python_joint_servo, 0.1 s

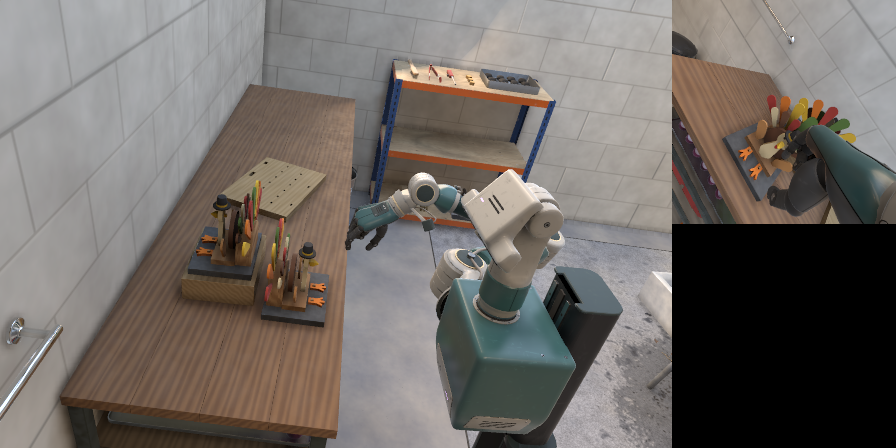R joints 99 144 -80 136 108 -59 -32, 234 -428 195, 22 -14 -97, 93 33 16, 27, tips 16 18 124, 15 76 125, 7 44 74, -10 40 66, -21 39 59. Torso joints 641. Base. Camera 412 659 960, -8 -84 -54, -99 2 13
arm.servo_j([1.722, 2.512, -1.403, 2.367, 1.884, -1.037, -0.566])
arm.gripper.move(0.027)
arm.move_thumb(0.016, 0.018, 0.124)
arm.move_index(0.015, 0.076, 0.125)
arm.move_middle(0.007, 0.044, 0.074)
arm.move_ring(-0.010, 0.040, 0.066)
arm.move_little(-0.021, 0.039, 0.059)
torso.move(0.641)
base.move(0.000, 0.000, 0.000)

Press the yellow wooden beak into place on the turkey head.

arm.servo_j([1.812, 2.558, -1.585, 2.306, 1.979, -0.995, -0.978])
arm.move_little(-0.021, 0.040, 0.060)
base.move(0.000, 0.000, 0.001)
